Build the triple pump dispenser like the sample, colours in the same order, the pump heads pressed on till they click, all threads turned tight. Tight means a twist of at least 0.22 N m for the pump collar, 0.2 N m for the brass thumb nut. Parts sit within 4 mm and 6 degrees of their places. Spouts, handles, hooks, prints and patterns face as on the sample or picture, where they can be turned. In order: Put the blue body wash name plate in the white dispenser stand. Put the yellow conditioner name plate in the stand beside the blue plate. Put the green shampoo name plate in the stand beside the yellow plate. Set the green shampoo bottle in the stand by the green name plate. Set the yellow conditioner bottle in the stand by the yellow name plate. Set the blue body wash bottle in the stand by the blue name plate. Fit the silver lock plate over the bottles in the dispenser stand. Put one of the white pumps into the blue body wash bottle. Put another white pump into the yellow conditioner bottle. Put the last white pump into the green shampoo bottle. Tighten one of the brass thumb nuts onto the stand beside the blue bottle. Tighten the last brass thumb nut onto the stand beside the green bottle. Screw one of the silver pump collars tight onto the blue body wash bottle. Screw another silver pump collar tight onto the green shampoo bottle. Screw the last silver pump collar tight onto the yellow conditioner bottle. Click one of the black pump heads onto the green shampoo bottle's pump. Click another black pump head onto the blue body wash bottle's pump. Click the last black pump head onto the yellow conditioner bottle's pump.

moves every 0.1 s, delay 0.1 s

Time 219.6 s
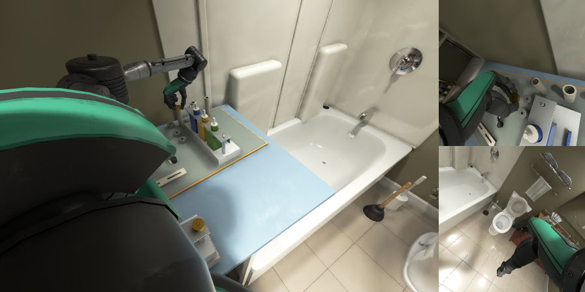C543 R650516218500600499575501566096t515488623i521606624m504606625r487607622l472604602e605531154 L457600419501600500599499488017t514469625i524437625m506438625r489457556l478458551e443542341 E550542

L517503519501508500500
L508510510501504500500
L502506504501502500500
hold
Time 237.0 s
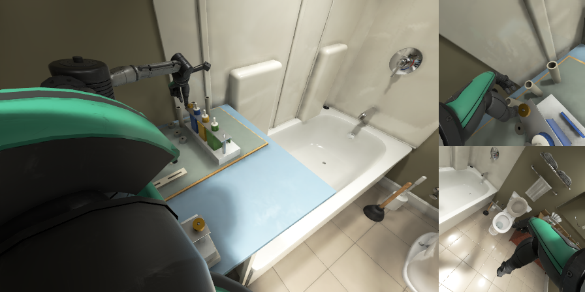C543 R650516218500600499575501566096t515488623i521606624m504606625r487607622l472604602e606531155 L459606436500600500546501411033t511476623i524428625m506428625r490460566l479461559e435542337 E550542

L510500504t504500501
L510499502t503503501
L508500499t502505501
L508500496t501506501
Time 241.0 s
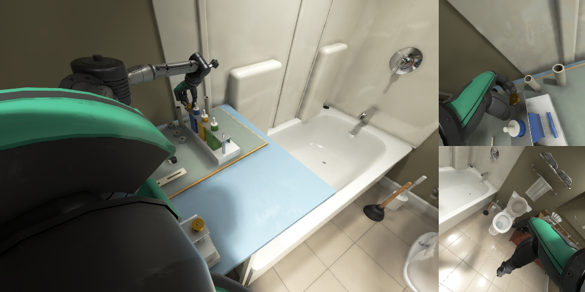C543 R650516218500600499575501566096t515488623i521606624m504606625r487607622l472604602e605531155 L465606429500600501578500438027t515474624i524434625m506432625r490460566l479461560e441543340 E550542

Lt500496500i500505500m500505500
Lt500499500i500506500m500505500
Li500502500m500502500
Lt501485496i499507497m500505497r500500499l500499499
L500500500499500500500t502471490i498512495m499511495r500500497l501500497
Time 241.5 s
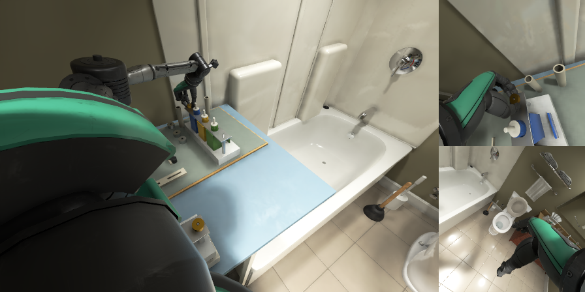C543 R650516218500600499575501566096t515488623i521606624m504606625r487607622l472604602e605531155 L465606429500600501578500438020t515473625i524438626m506437626r490460566l479461560e441543340 E550542

L500500500499501500500t504462483i497517493m499516492l501500497
L500499500500506500500t504464484r500500497l501499497
L500499500501514500500i496518493m500517492r500500497l501499497
L499499500500524500500t503465484
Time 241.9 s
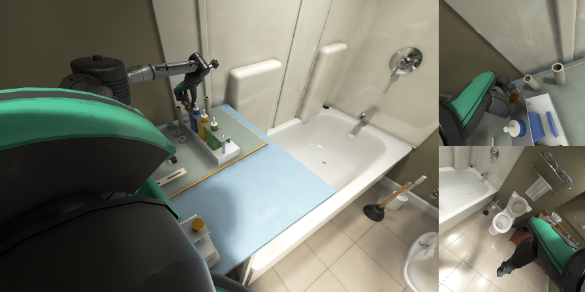C543 R650516218500600499575501566096t515488623i521606624m504606625r487607622l472604602e605531155 L465606429500600500576500435016t516469624i524439625m505438625r490460563l479461556e441543340 E550542

L499499500500532500500r500500497l500500498
L499499500500539500500
L500499500500543500500t499465484m499515493r500499497l500500498
L500499500500544499500
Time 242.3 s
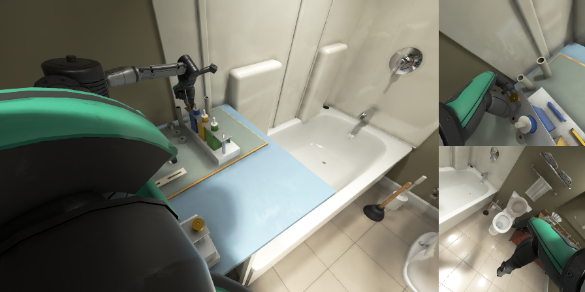C543 R650516218500600499575501566096t515488623i521606624m504606625r487607622l472604602e606531155 L465606429499600500547500412016t519469624i522439625m507439625r490460560l479460554e431541335 E550542

L500499499500543499500
L500500499500541499500t498465484i498520492r500499498l500499499
L500500500500539499500
L499499500500537500500
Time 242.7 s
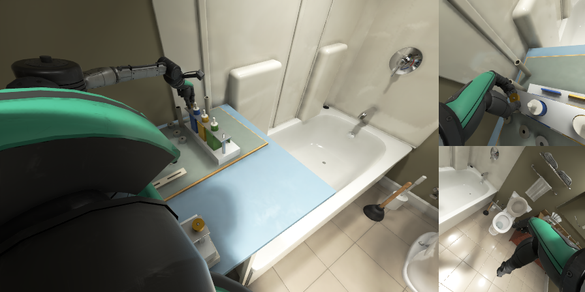C543 R650516218500600499575501566096t515488623i521606624m504606625r487607622l472604602e606531154 L465606429499600500478500402016t519469624i522438626m506439625r490459557l479460552e424540331 E550542

L499500500500537500500t497465484r499499499l500499499
L500499500500533499500
L500499500501524499500
L500499499501518499500t494465484m499514493r500499500
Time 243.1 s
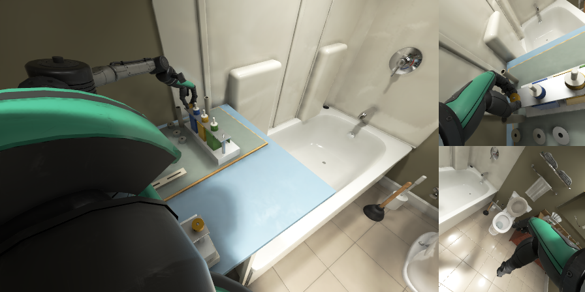C543 R650516218500600499575501566096t515488623i521606624m504606625r487607622l472604602e605531154 L464606429499600500432500426015t521469624i523438626m506440625r490458556l478458551e428541333 E550542

L500499499500516500500
L501499499500512500500t491466484
hold
Lt489466484
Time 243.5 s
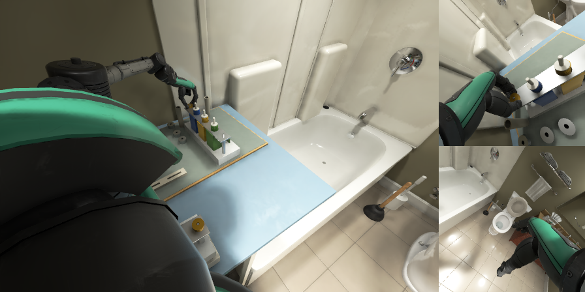C543 R650516218500600499575501566096t515488623i521606624m504606625r487607622l472604602e605531154 L465606429500600501418500443014t522469624i522438626m505441624r490457556l478458551e433543336 E550542

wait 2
Lt495482494i500511497m501507497
Lt501500500i500500501m500501500
Lt500501500i500499500m500499500
Lt499501500i499499500m500498500
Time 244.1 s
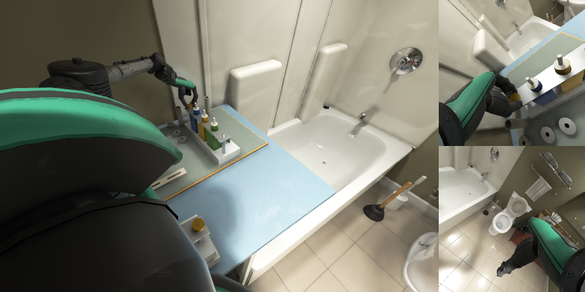C543 R650516218500600499575501566096t515488623i521606624m504606625r487607622l472604602e606531154 L465606429500600501418501443017t524470625i523436627m505440625r490457556l478458551e433543336 E550542

L500499499t498501499i499498499m500498499
Lt499502499i499497499m500498499
Lt496506500i500495499m500493500r500502504l500501503
Lt494505501i501496500m501492501
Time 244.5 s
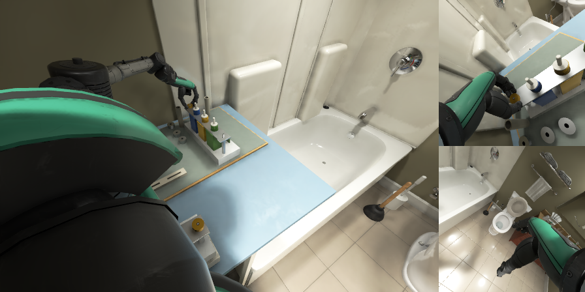C543 R650516218500600499575501566096t515488623i521606624m504606625r487607622l472604602e605531155 L465606429500600501417501444022t522473624i522434626m505437624r490457556l478458551e433543337 E550542

Lt494503500i502498500m501495501r500502507l501502506
Lt496500500l500501503
L500500500500497500500r500500504l500500502
L500500500500491500500r500500502l500500502
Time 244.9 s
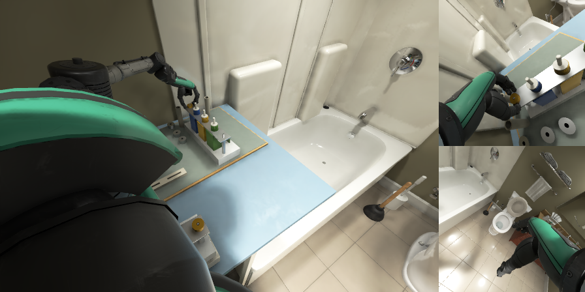C543 R650516218500600499575501566096t515488623i521606624m504606625r487607622l472604602e606531155 L465606429500600501417501444031t516476624i524431625m506431625r490459563l478460556e433543337 E550542

L499500500499482500500r500500502
L499499500499473500500
L500499499500468501500l501500501
L501499499501465500500l501500501
